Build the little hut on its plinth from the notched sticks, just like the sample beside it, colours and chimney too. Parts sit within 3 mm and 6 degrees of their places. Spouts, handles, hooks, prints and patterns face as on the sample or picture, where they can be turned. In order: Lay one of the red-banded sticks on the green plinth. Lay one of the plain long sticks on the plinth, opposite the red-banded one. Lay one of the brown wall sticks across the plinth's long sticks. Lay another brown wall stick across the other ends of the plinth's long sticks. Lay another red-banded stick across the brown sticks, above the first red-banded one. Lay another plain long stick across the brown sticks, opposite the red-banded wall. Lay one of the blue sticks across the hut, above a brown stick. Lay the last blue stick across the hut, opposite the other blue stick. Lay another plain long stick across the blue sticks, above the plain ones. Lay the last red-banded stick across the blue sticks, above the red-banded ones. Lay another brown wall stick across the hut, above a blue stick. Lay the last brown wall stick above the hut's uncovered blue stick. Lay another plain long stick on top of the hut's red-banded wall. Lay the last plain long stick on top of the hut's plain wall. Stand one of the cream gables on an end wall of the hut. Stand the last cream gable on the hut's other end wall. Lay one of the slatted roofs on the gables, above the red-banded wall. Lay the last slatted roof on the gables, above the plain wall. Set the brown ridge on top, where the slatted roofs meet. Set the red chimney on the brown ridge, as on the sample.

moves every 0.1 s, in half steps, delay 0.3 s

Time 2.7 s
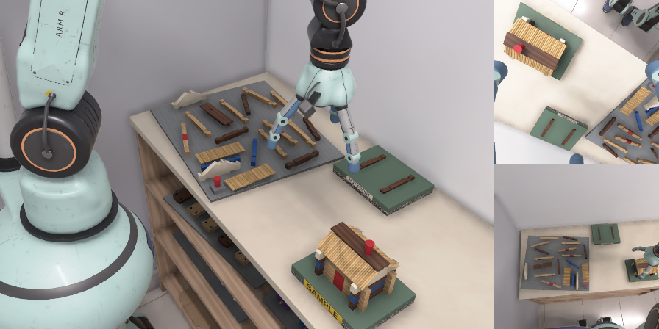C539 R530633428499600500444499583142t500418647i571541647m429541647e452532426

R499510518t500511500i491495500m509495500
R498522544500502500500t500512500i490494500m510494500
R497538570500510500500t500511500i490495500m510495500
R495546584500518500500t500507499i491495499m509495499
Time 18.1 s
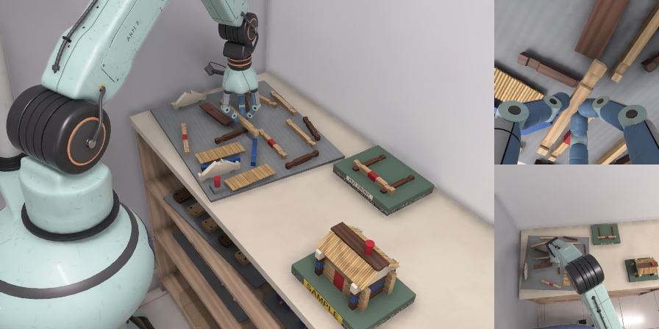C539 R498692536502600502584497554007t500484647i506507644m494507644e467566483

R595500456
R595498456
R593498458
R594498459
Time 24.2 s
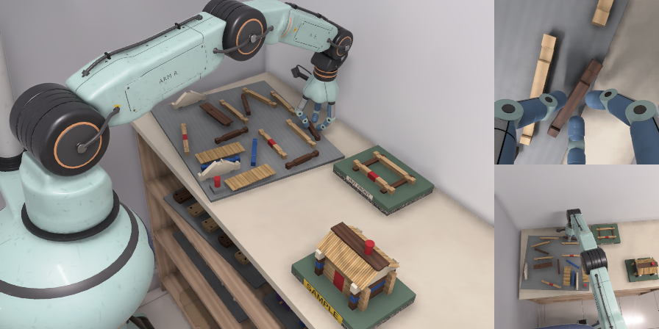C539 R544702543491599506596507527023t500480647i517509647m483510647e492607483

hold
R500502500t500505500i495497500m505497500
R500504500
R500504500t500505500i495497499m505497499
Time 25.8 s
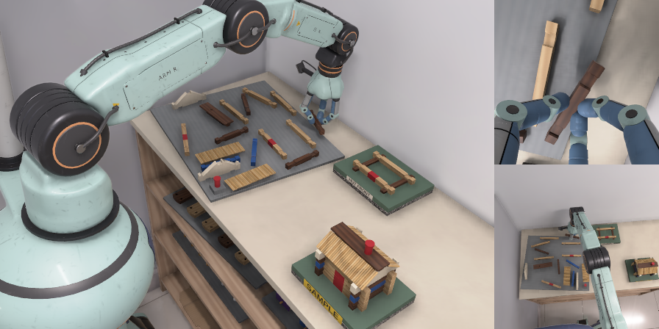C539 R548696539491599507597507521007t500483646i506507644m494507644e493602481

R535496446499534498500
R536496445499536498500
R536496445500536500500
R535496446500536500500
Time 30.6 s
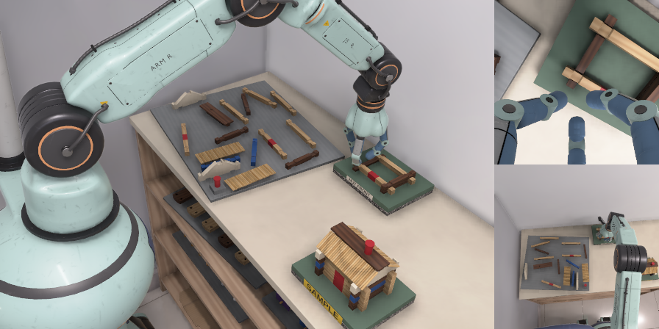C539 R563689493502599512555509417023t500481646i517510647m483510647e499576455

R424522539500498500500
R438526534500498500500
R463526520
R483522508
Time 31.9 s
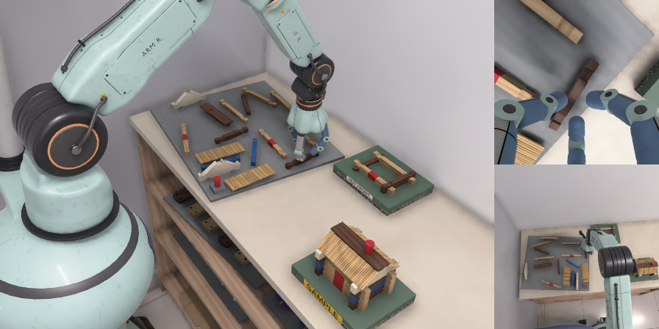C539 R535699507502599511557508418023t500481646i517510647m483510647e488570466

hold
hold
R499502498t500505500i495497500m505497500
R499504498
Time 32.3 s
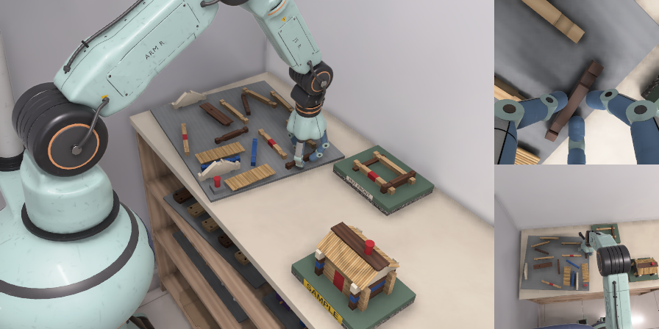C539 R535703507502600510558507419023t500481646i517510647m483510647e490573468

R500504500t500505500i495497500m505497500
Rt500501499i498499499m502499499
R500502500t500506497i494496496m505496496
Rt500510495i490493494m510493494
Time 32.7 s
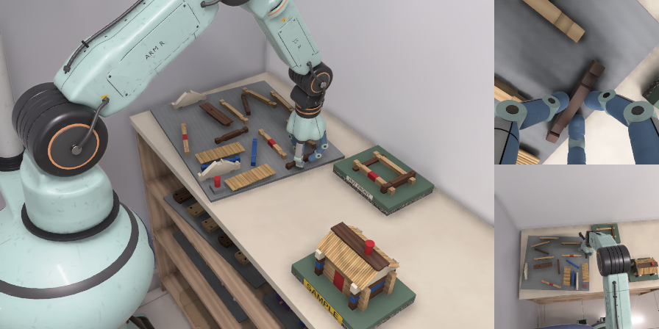C539 R535704507502599510558507419018t500483647i514509647m486508647e490573468

Rt500512494i488491492m512491492
R500496500t500512494i492492495m509492495
R503478500t500513494i497492497m504492497
R509458498502502499500t500512494m503492497
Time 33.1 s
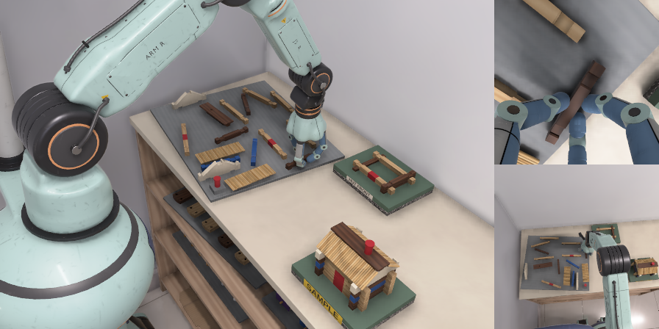C539 R535704507502599510558507419012t500484646i510508645m490508645e490574468

R537450492i498491497
R570450487501502502500t500511495i493493495m507493495
R591464484501504502500
R597480482
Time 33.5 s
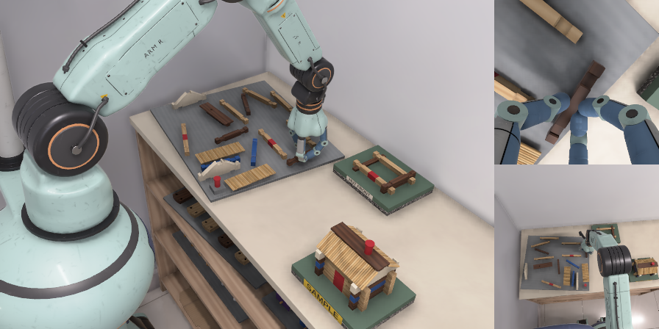C539 R535699507503599510557507418008t500484646i507507644m493507644e489571466

R602490479503504500500
R597498480503504500500
R590506483
R573514488500502500500
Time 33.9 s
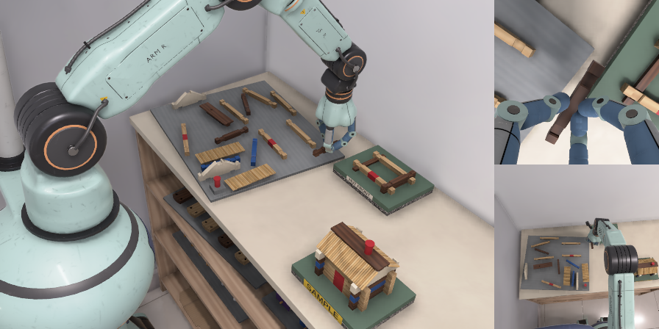C539 R553691504502599511556508417007t500484646i506507644m493507644e494574462

R546520491
R522520496
R509512498
R502504499500500497500
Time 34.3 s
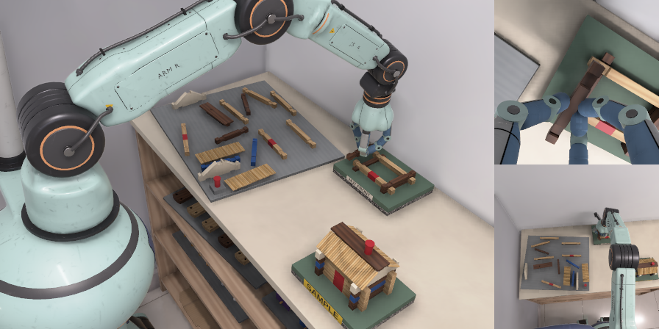C539 R572692500501599512554510416007t500484646i506507644m493507644e503588459

hold
hold
hold
hold
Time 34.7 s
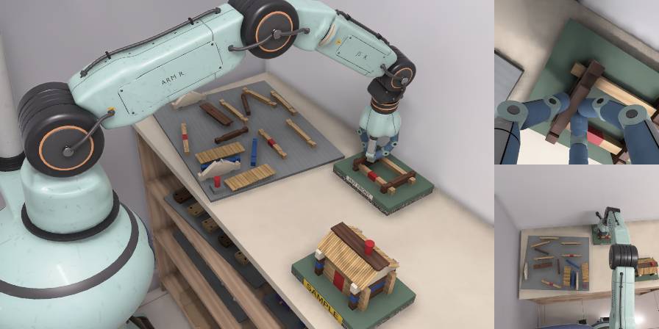C539 R575695500502599512553509416007t500484646i506507644m493507644e505593459

R500502500
R500504500500500503500
R500508500
R501510502
R501508502
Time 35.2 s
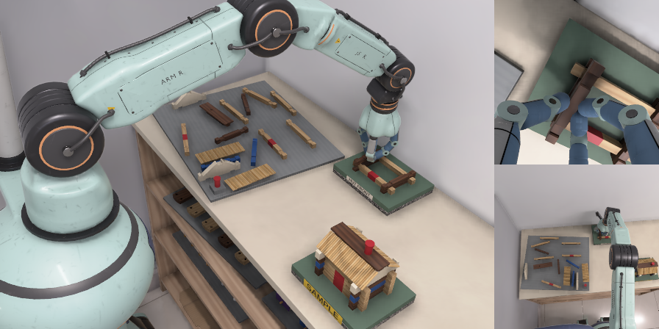C539 R575695500502599512553509416007t500484646i506507644m493507644e505592459

R500508500
hold
hold
hold
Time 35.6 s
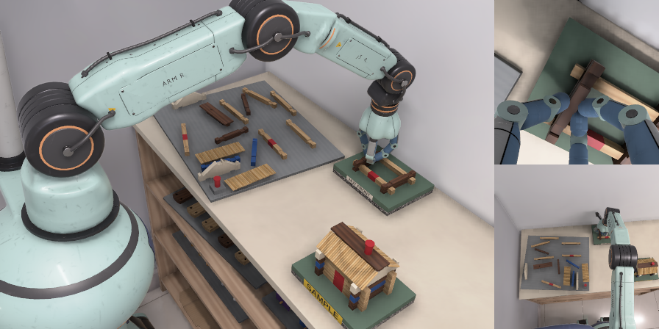C539 R576697500501599512553510416007t500484646i506507644m493507644e506594459

R500502500t500510495i495494496m505494496
R500504500t500505497i501498499m499498499
Rt500499500i508502502m492502502
R502498499t500497500i510503503m490503503
R499478498t500497500i511503503m489503503
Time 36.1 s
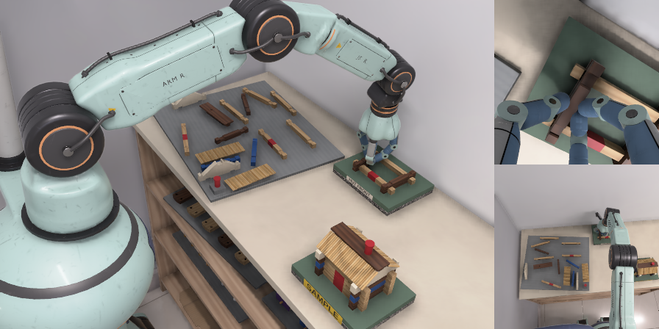C539 R576698500501599512553510416007t500484646i506507644m493507644e506595459

R491458502i508502502m492502502
R463450510500496500500i503501500m497501500
R431456522498490501500
R410472527497484500500i499500500m501500500
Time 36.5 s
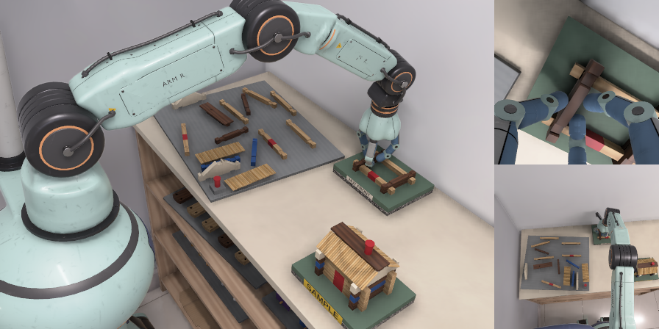C539 R576696500501599512553510416020t500481646i515509646m485509646e505594459

R402488529497476500500
R402500529496470501500
R400504530496466501500
R400506530496466501500
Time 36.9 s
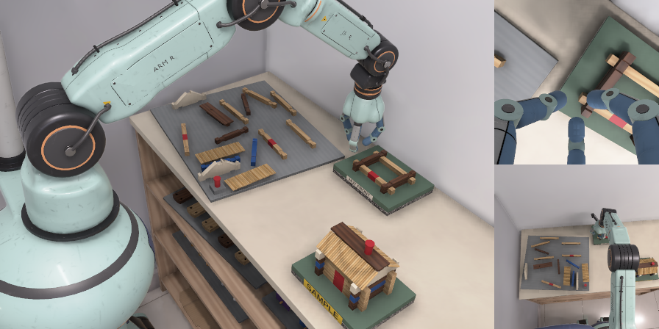C539 R563688503501599511559509420025t500480646i518510646m482510646e498579461

R402504529496466501500
R400504530496466501500
R402506529497466502500
R400506530498466501500
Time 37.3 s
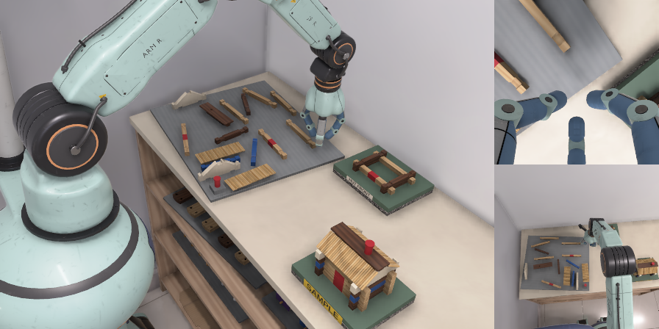C539 R541688509499600509576506436025t500480646i518510647m482510647e488569465

R400506530498466501500
R400506530497464502500
R402506529497466502500
R400506527497466502500
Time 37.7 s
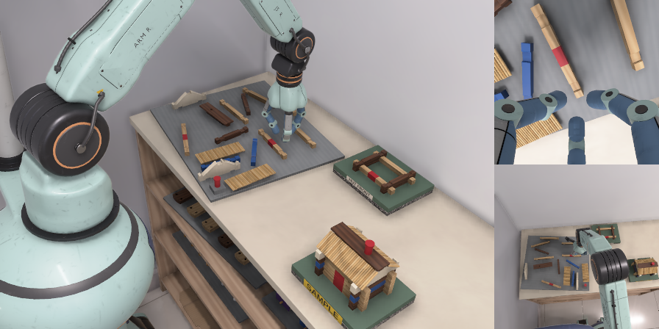C539 R519689515497600506590505457025t500480646i518510647m482510647e479563470

R400504530497466502500
R400504530498466504500
R400506530498466504500
R403510528500470503500
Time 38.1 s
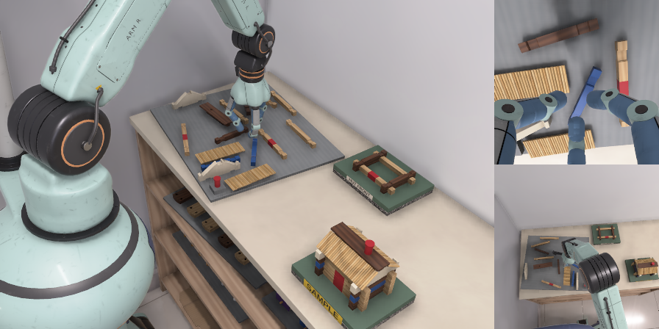C539 R497690521496600502598505482024t500480646i518510647m482510647e469560475

R403512528500474503500
R414518525500482503500
R428522521500490503500
R454524515
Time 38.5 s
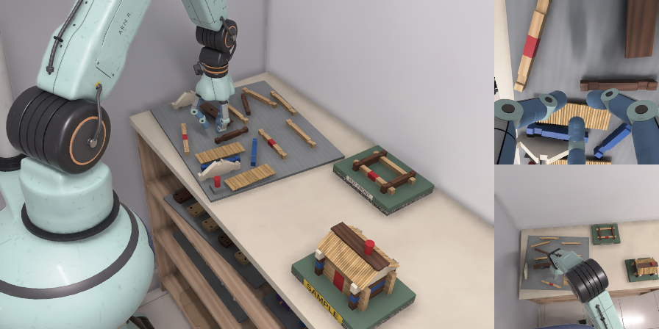C539 R475692527494600500600506507024t500480646i518510647m482510647e459558480

R479522506500498500500
hold
R500504500
hold
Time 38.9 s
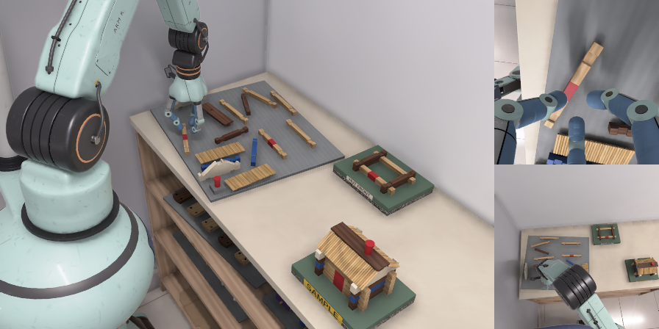C539 R460696531493600498598507516024t500480646i518510647m482510647e453561486

R500500500
R500502500
R500512500
R501522502
R501524502
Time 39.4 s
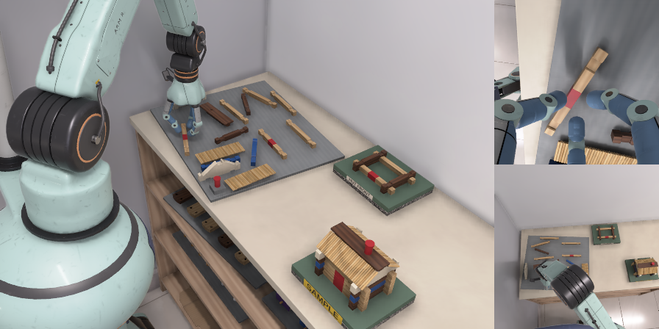C539 R459698531493600498598507517024t500480646i518510647m482510647e452562487

R500520500
R499512498
R500504500
hold
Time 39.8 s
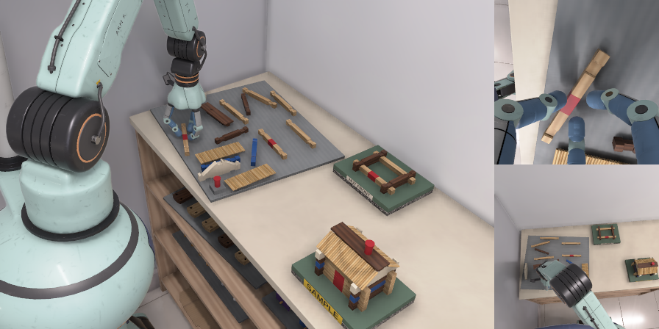C539 R459702531493600498598507517024t500480646i518510647m482510647e453564489

hold
R500502500t500504500i495497500m505497500
R500504500500500503500
R500504500t500505500i495497500m505497500
R502504499500500500500t500499500i495497499m505497499
Rt500504498i495497497m505497497
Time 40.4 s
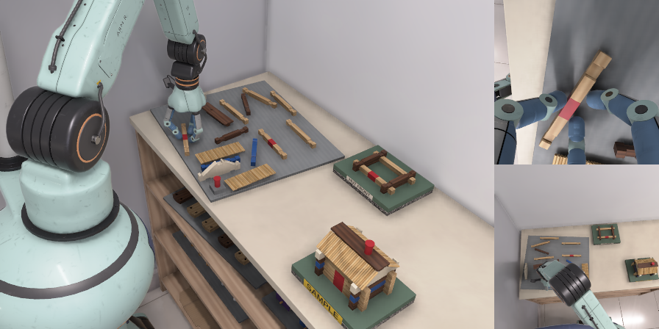C539 R459703531493600498598507517023t500480646i517510647m483510647e453565490

R500502500t500508496i491494495m509494495
Rt500513494i489493493m511493493
R500494500i492493494m508493494
R502476499t500513494i495493496m505493496
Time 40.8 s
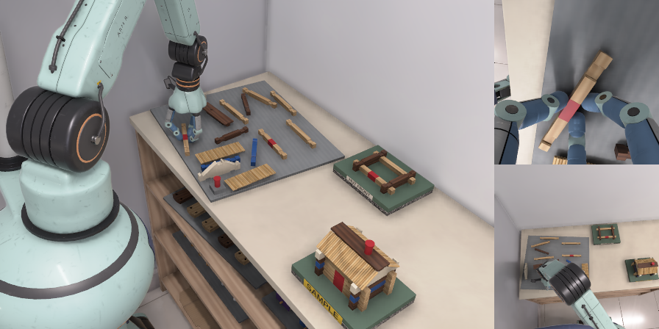C539 R459704531492600498598508517014t500481647i511507647m489507647e454566490

R510458497t500511495i493493495m507493495
R541452484
R571454472500498500500
R589468466500494500500
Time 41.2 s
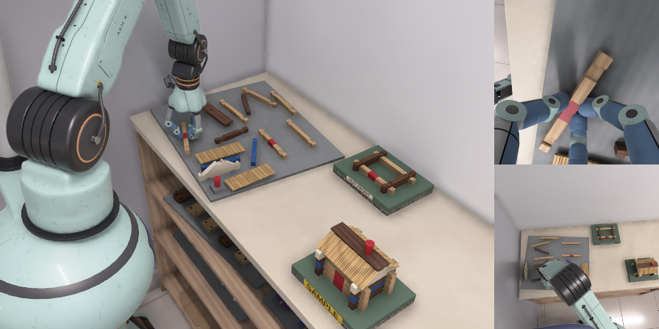C539 R459702531492600498598508517007t500483646i507506644m493506644e453565489

R597482462500490500500
R600492463500490500500
R598496461499490498500
R598496461499488498500
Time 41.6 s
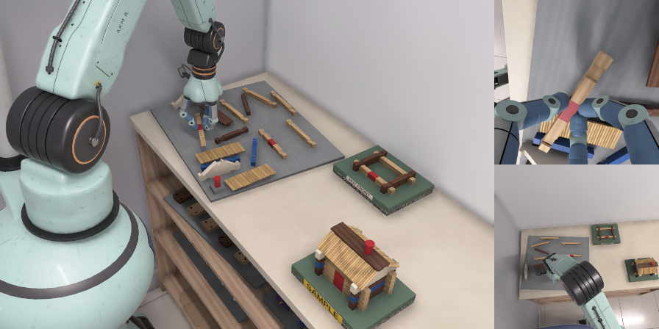C539 R472693526492600499598508519007t500483646i506506644m493506644e459559481

R598496461500488500500
R598496461500488500500
R597496462499488498500
R597496462499488498500
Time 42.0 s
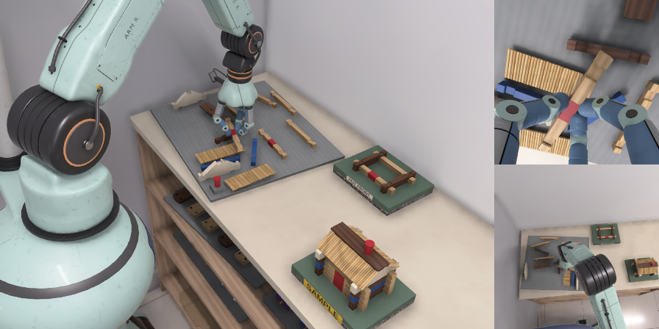C539 R494691518492600498596508527007t500483646i506506644m493506644e469560475

R600496463499488498500
R598498461500488500500
R597496462500490500500
R597496462499490498500
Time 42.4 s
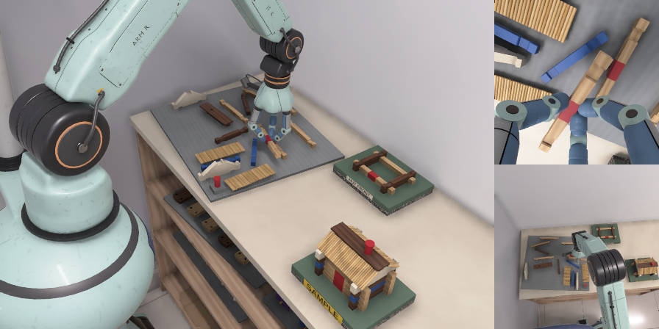C539 R515690510492600497593508536007t500483646i506506644m493506644e479564470

R598496461499488498500
R598496461500488500500
R598496461500488500500
R598498461499490498500
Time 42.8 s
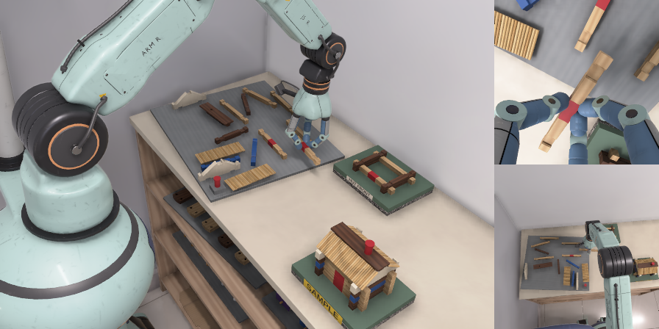C539 R537690502492600497590509543007t500483646i506506644m493506644e489570466

R595502464500492497500
R583510468502494499500
R570518473500496500500
R544520482499498498500
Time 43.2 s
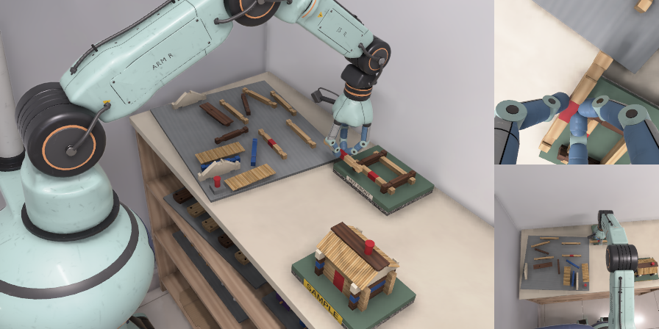C539 R559689494491600496585509551007t500483646i506506644m493506644e499581461

R521520492
R507512500
hold
R500500500
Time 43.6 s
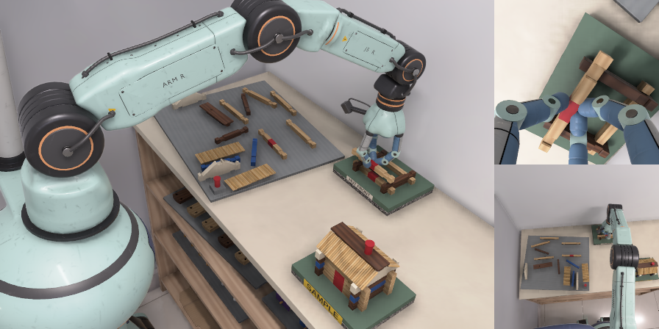C539 R573692489491600496584510554007t500483646i506506644m493506644e506595458

hold
hold
R500504500
R501508502498500501500
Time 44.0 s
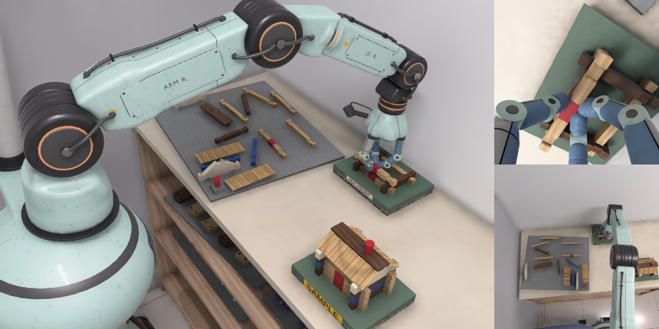C539 R575694488492600496584509554007t500483646i506506644m493506644e507597458

R501510502
R500510500
R500508500
R500506500
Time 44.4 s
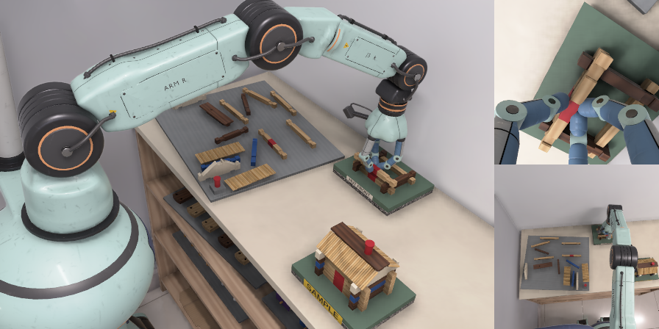C539 R575695488492600495584510554007t500483646i506506644m493506644e507598458

R500504500
hold
hold
hold
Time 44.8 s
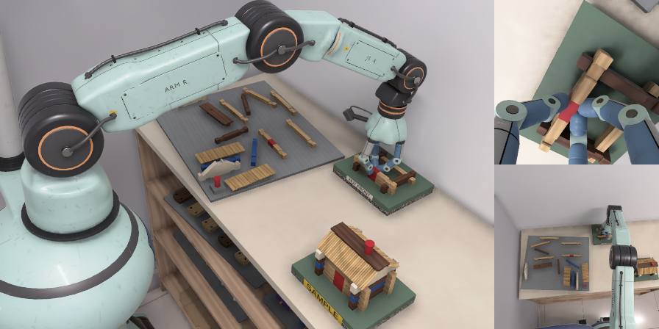C539 R575696488492600495584510554007t500483646i506506644m493506644e508599458

R500502500t500506498i497496498m503496498
Rt500499500i499500500m501500500
Rt500498500i502501500m498501500
R501498502t500497500i503502500m497502500
R501480502
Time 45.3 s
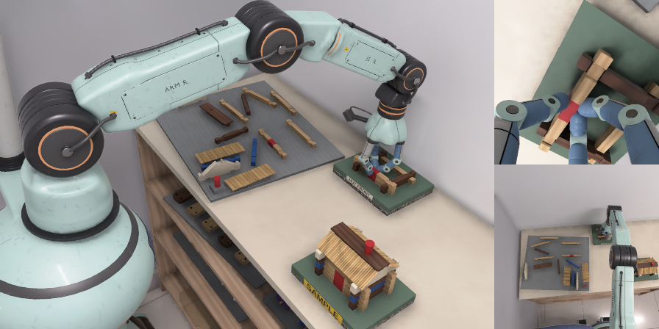C539 R575697488492600495584510554008t500483646i507506644m493506644e508599458

R495460506
R476452531502502499500t500501500i504501501m496501501
R454462559500502497500i506501502m495501502
R444480575502502496500i506501502m494501502
